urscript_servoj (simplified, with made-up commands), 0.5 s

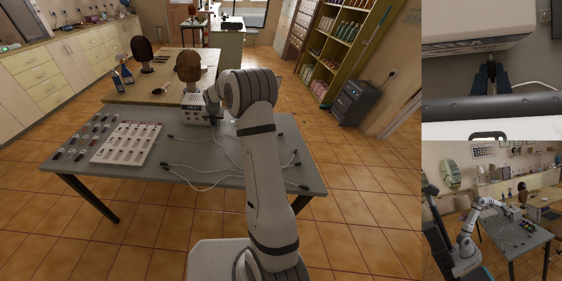R joints -12 37 88 -13 36 29, 725 109 57, 37 -6 -93, -15 -99 0, 13. Torso joints 353. Base. Camera 6 148 609, 72 -2 -69, -3 -100 0
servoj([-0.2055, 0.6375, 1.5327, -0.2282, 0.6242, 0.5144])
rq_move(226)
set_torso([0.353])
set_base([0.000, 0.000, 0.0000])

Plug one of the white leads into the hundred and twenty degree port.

servoj([-0.1958, 0.6726, 1.4684, -0.2127, 0.6536, 0.4890])
rq_move(255)
set_base([0.000, 0.000, -0.0001])
